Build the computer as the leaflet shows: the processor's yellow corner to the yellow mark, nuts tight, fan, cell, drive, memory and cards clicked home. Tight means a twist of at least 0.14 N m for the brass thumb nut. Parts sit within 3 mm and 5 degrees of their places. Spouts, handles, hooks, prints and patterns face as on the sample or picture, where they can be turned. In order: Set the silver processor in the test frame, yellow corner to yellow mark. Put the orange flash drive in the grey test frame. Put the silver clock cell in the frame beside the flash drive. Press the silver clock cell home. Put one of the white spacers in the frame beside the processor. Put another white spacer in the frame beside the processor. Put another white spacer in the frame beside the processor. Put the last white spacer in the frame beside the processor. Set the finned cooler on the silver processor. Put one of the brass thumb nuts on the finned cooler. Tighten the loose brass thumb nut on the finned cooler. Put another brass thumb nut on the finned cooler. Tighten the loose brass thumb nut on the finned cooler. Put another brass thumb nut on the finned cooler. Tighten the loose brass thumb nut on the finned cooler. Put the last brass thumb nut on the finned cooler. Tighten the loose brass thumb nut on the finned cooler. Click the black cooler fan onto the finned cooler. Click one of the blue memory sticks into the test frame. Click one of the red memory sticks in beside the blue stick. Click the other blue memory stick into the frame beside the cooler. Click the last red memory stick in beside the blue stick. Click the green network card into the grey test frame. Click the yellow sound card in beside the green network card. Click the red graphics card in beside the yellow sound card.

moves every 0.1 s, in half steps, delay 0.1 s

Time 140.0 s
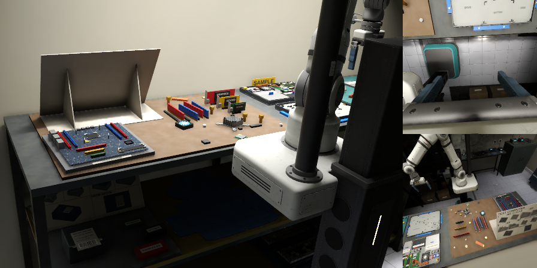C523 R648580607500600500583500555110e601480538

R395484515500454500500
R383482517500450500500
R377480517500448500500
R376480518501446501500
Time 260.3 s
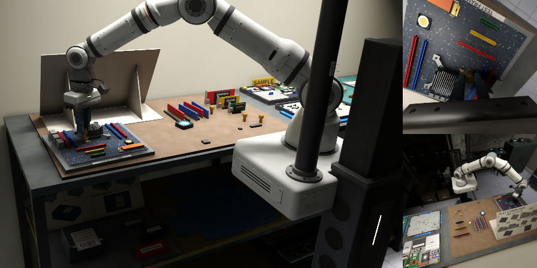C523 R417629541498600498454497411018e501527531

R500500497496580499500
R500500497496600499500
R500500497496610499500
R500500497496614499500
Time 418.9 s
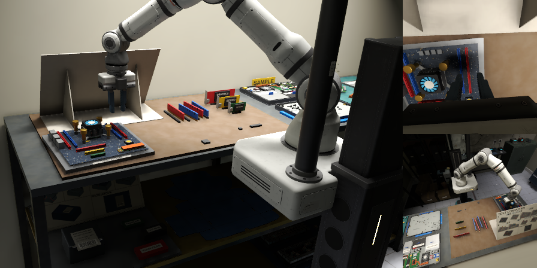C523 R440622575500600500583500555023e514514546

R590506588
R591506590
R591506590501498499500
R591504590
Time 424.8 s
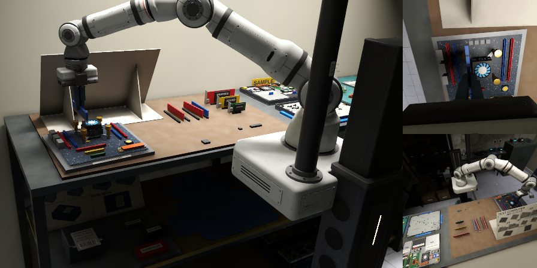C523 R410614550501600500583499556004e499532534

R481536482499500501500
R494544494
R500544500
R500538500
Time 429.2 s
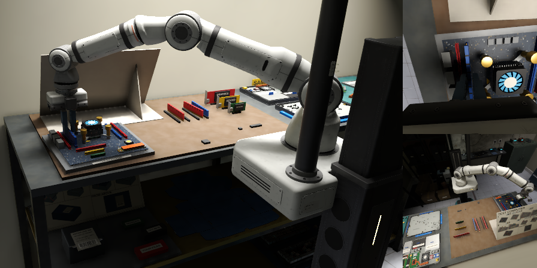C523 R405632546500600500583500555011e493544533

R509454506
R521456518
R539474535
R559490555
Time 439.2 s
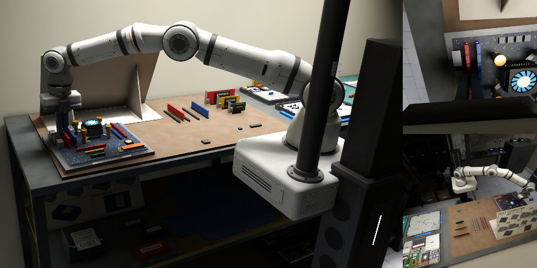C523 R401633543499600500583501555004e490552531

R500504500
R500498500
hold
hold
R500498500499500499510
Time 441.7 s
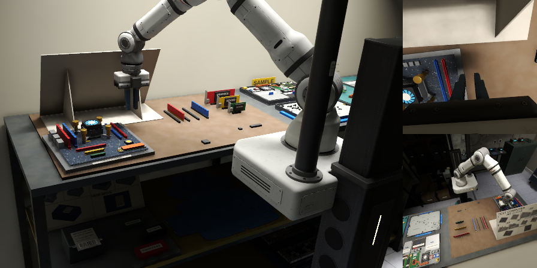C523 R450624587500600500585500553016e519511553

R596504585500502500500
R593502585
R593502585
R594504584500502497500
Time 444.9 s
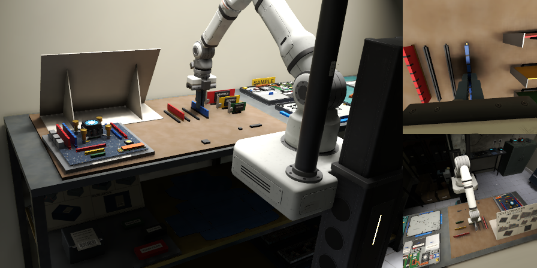C523 R508638640499600500586501550005e545513583

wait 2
R501486499
R500470497
R494454492
R486452483
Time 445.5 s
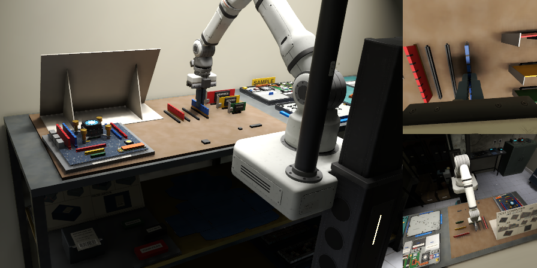C523 R508635639499600500586501550004e545512582

R467464465
R447480445
R429490427499498499500
R416494415
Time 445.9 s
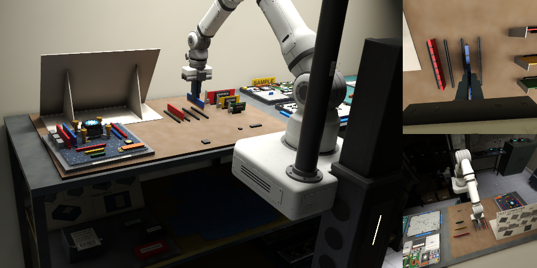C523 R501628632499600500586500550004e544507576

R411494408500498500500
R410492406
R410492406499498501500
R410492406499498501500
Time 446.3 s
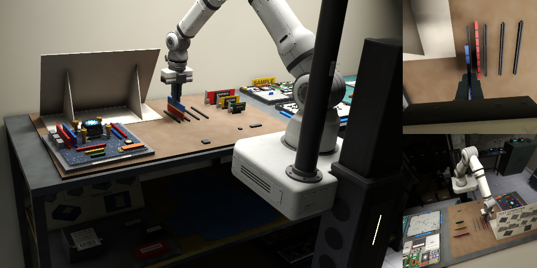C523 R482626613500600501586500552004e534506566

R409492408
R409492408501498501500
R411494408
R411494408499498501500
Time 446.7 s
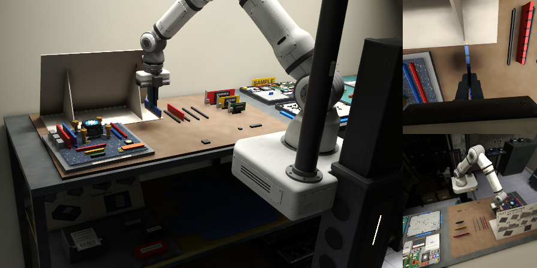C523 R462625593500600501585500553004e525507555

R411492410499498501500
R414492413
R430498426500498500500
R447504445
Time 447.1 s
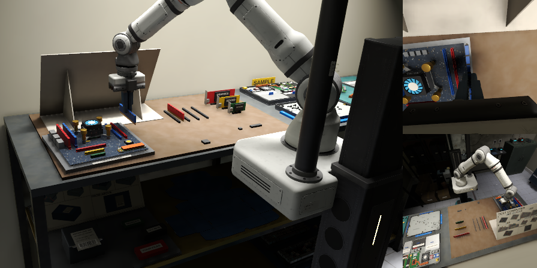C523 R443623574500600501584500554004e516512546

R469514469499498501500
R484522485
R494520494
R499514499
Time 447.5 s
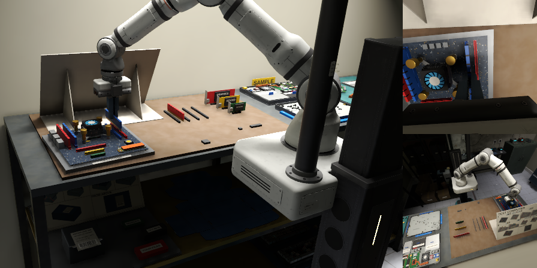C523 R435626566500600500584500555004e510516542

hold
R501502501
hold
hold
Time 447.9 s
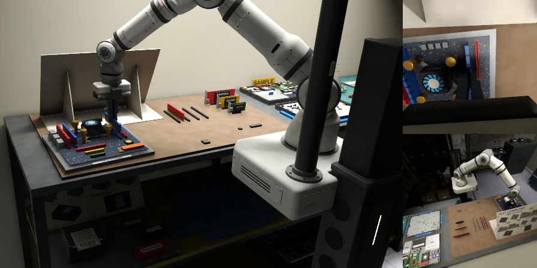C523 R435628566499600500584500555004e510517542

R500502500
R500506500
R500510500
R500512500
R500510500
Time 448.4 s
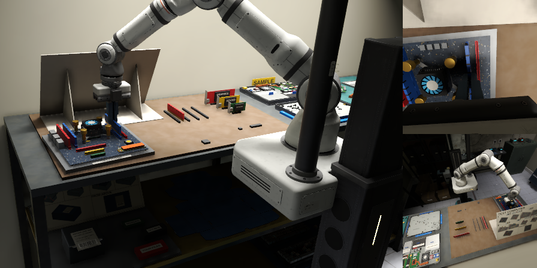C523 R435630566499600500584500555004e509518543

R500510500
R500514500
R500520500
R500530500
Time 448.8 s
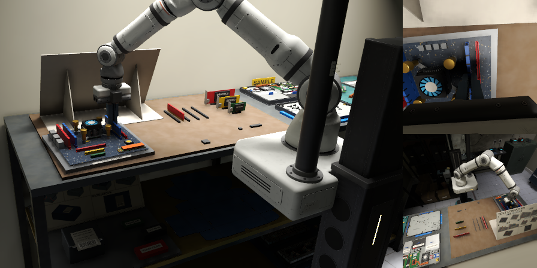C523 R435631566499600501584500555004e509519543

R500540500
R500544500
R500542500
R500544500500500497500
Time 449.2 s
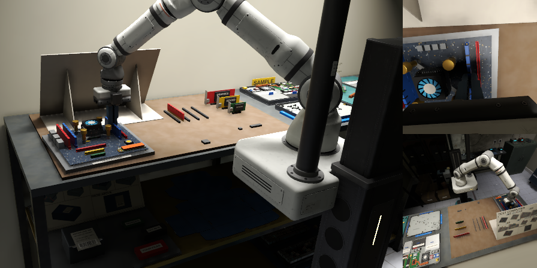C523 R435632566499600501584501555004e508520543

hold
hold
R500538500
R500532500
R500520500
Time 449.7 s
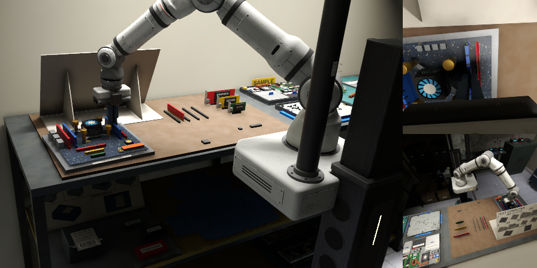C523 R435632566499600501584500555004e508520543

R500508500
R500502500
R500496500
hold
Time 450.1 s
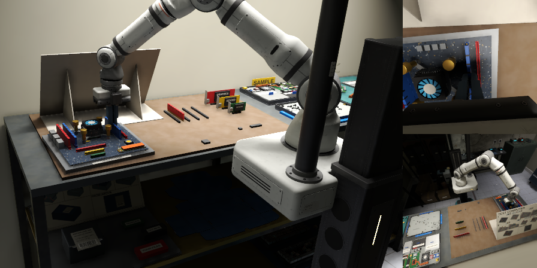C523 R435632566500600501584500555004e508520543

hold
R500496500499500499510
R500496500499500499507
hold
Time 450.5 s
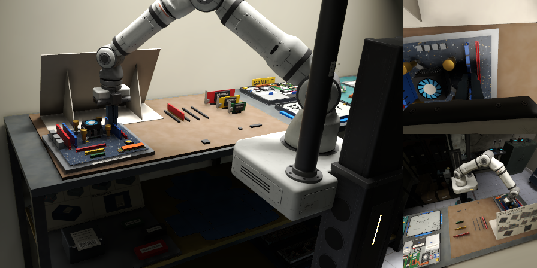C523 R434632566500600501584499555009e508520543

hold
R501494499
R501480499
R506466503
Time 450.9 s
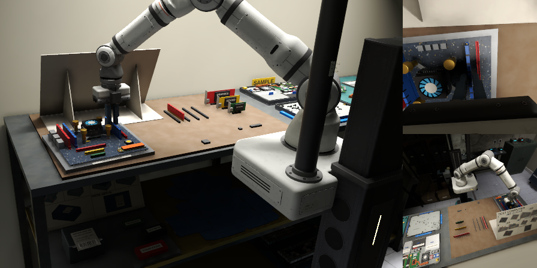C523 R434631566500600501584499555011e508519543

R511454508
R526458520
R548476533
R570494552500502500500
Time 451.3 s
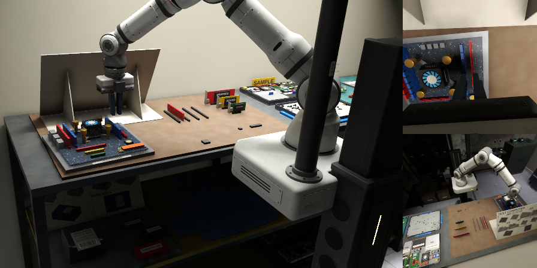C523 R439622568500600501584500555011e513514543

R587500566
R598502574
R603502575
R604502577500502500500
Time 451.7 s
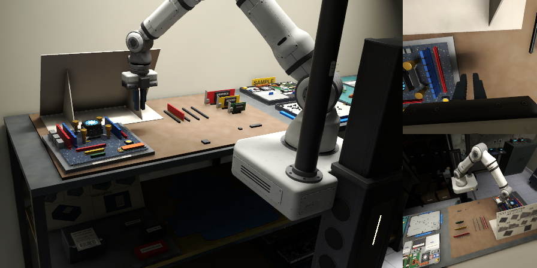C523 R458622583500600500584500554011e522506549

R601502577
R601502577
R603502575
R593502574500502497500
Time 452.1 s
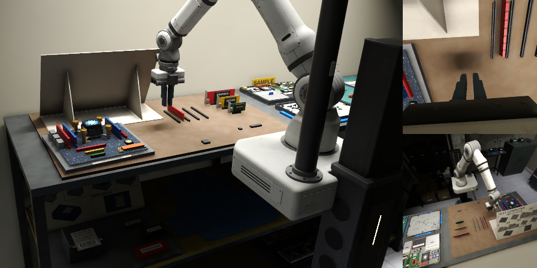C523 R480623599499600500584501554011e534501557

R577502573
R543506570
R504508571
R470510568
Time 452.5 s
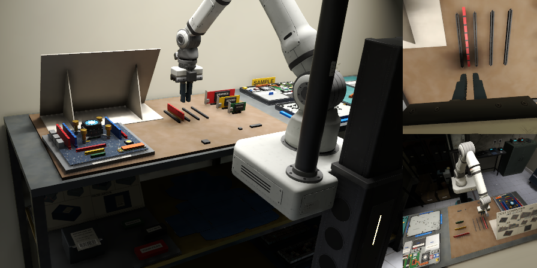C523 R494624615500600500585500553011e541500564

R453512563500502500500
R457518547
R472524526
R487526510
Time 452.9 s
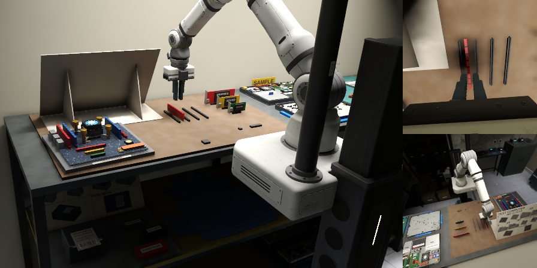C523 R485627627500600499585500552011e536509573

R496520504
R499514501
hold
hold
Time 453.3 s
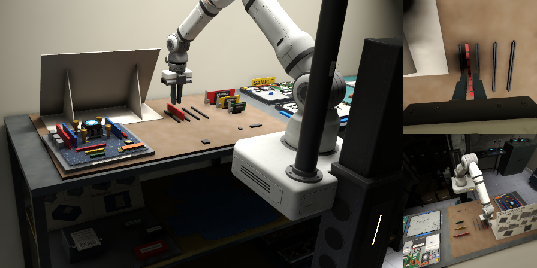C523 R484631627500600500585500552011e534513575

R501498499
hold
R500504500501500499500
R500510500503500497500
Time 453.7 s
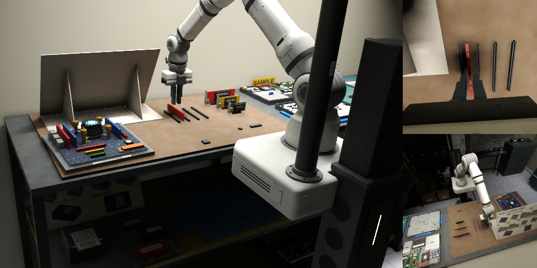C523 R484631627500600500585500552011e534513575

R500518500503500497500
R500526500503500497500
R500526500
R500520500501500499500
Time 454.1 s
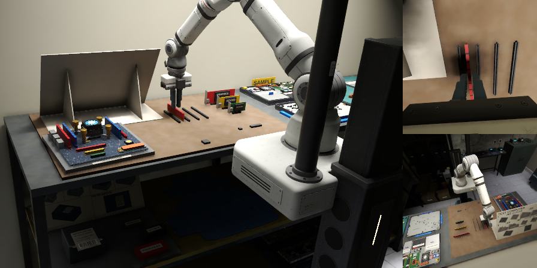C523 R484636627502600502585497552011e532515575

R500512500
hold
R500502500
hold
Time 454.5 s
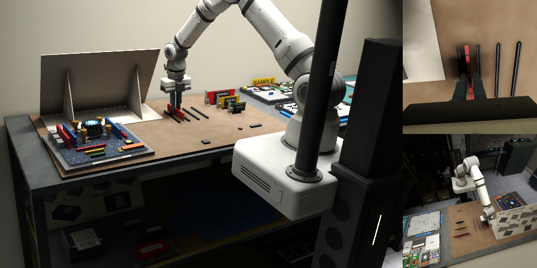C523 R484638628503600502585497552011e531517576

R501500499500500500488
hold
hold
R500500500
hold
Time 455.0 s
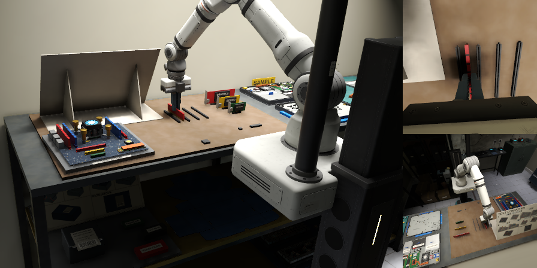C523 R484638627503600502585497552004e531517576

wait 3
R500486500
R500468500
R501440499
R501414499
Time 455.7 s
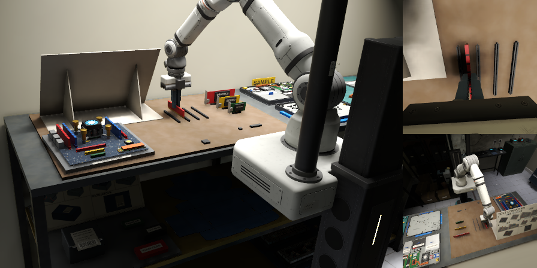C523 R484634627503600502585497552004e532515575

R501392499
R501378499
R500372500
R501372499
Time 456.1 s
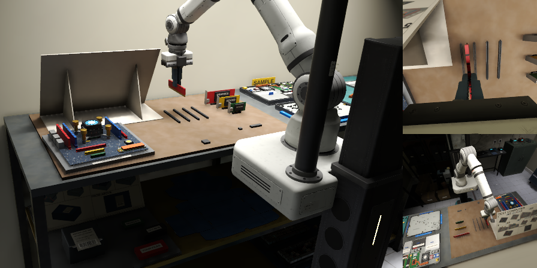C523 R484610627502600503585497552004e538505569

R500374500
R500374497
R496382493
R489394483
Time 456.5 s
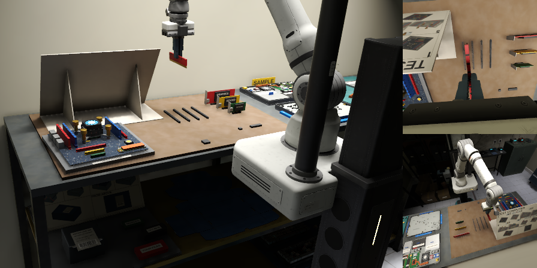C523 R484582627502600502585497552004e545497562

R473418462
R457444441500498500500
R440472421499498501500
R430492406
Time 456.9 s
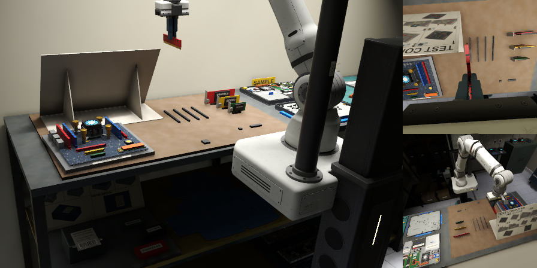C523 R477567618502600503585497553004e545494556

R425500399499498501500
R423500396
R424500398497498503500
R424502398
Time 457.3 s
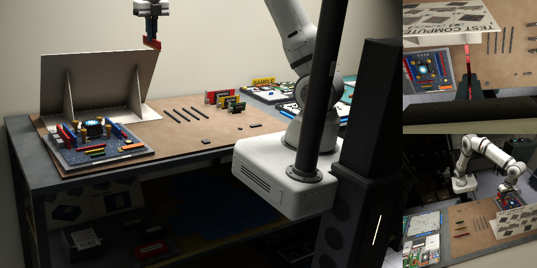C523 R460566596502600502584497554004e540494548

R424502400
R428502405499498501500
R441510420
R456518440
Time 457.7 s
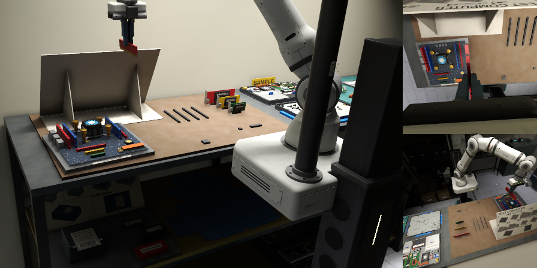C523 R444567575501600501584499555004e531496541

R471532464
R486540483500500503500
R497548494
R501548499
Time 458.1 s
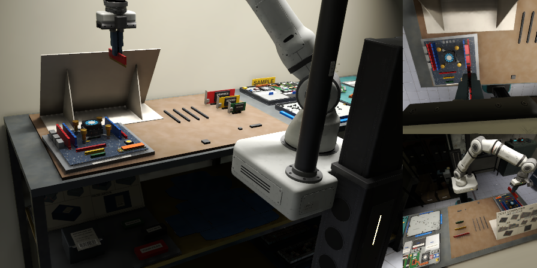C523 R439575568500600501584500555004e527499538

R500550500
R499548501
R500548500
R500548500
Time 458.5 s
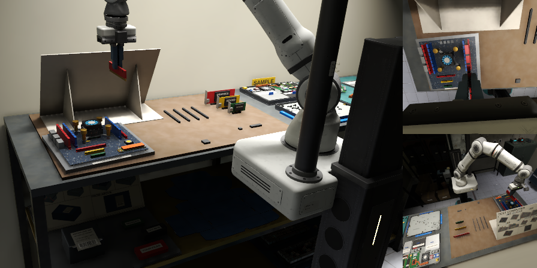C523 R439585568500600501584500555004e525501539

R500550500
R500550500
R500550500
R500548500
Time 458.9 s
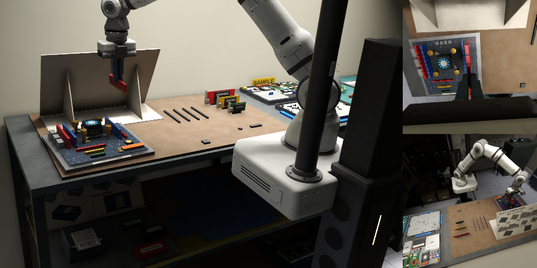C523 R439596568500600501584500555004e522503540

R500548500
R500548500
R500550500
R500548500
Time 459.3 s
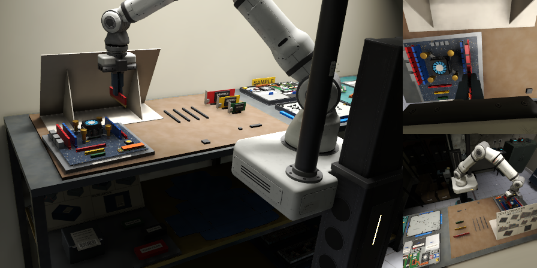C523 R439607568500600501584500555004e519506541

R500548500
R500548500
R500550500
R500548500
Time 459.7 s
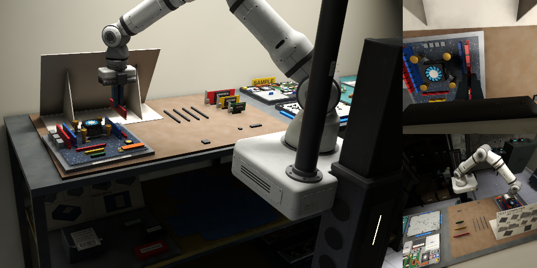C523 R439618568500600501584500555004e516510542

R500542500
R501536499
R500526500
R500516500
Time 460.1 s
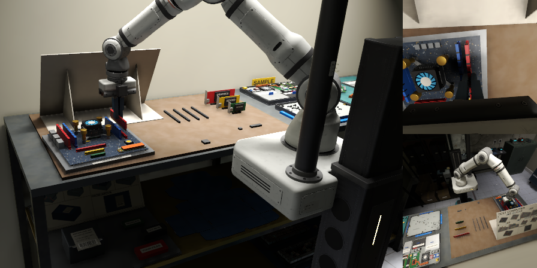C523 R439627568500600501584500555004e513514543

hold
hold
hold
R500500500
hold
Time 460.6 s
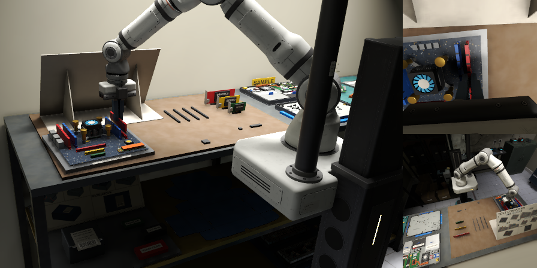C523 R439628568500600501584500555004e512515543

R500502500
R501504501
R501510501499498499500
R500512500
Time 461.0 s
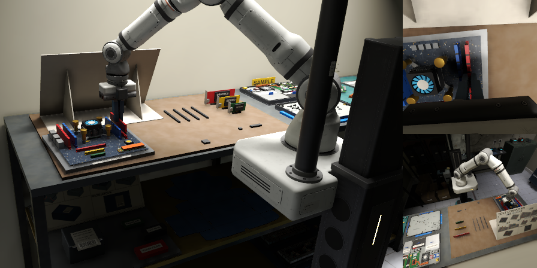C523 R439629568500600501584500555004e512516543

R500512500
R500510500
R501512499
R501520499
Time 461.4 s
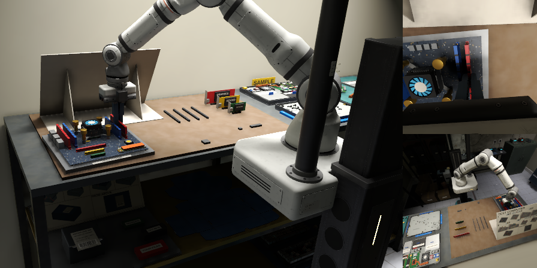C523 R439631568500600501583500555004e511517544

R501530499
R501536499
R501538499
R501542499
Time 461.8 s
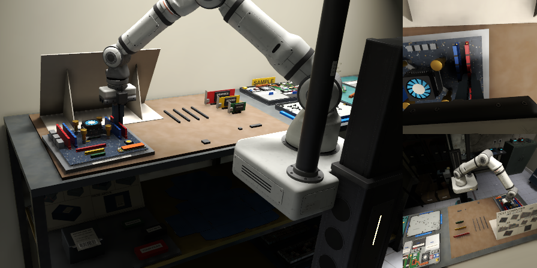C523 R439632568500600500583500555004e510518544

R501544499
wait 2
R501538499
R501532499
R501520499
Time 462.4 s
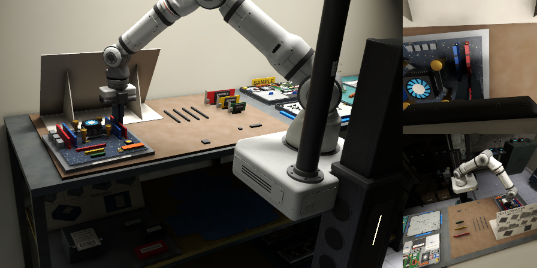C523 R439632568500600501583500555004e510518544

R501510499
R501502499
R501498499
R501496499
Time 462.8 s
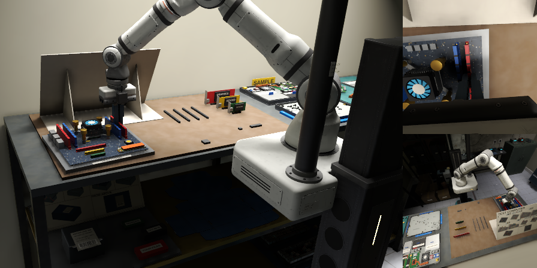C523 R439632568500600501583500555004e510517544

hold
hold
R501496499500500500510
R501496499500500500507
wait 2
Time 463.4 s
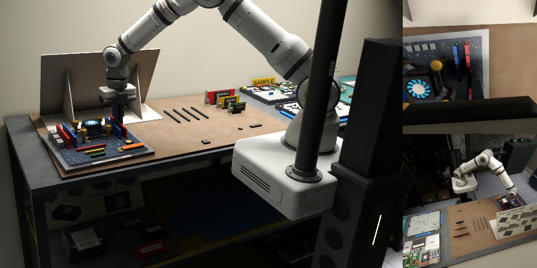C523 R439632568500600501583500555010e510517544

R500500500
hold
R500494500
R500482500
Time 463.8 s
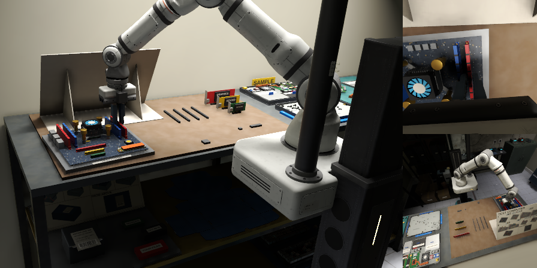C523 R439632568500600501583500555011e510517544

R507470504500498500500
R517466511500494500500
R534472525500486500509
R556486540499478499500
